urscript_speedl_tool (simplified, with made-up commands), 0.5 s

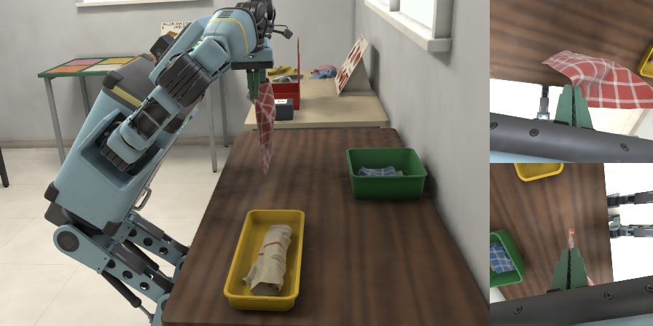R 6 328 1395, 0 100 1, -99 0 11, 2. L 37 331 1621, -2 98 -18, -12 -18 -98, 2. Base. Camera 645, -2 35 93, 100 6 0

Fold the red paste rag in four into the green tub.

right: speedl(in_tool([0.004, 0.002, 0.041, 0.00, 0.00, 0.00]), a=5)
right: rq_move(248)
left: speedl(in_tool([-0.004, -0.013, 0.052, 0.00, 0.00, 0.00]), a=5)
left: rq_move(248)
set_base([0.000, 0.000, 0.000])
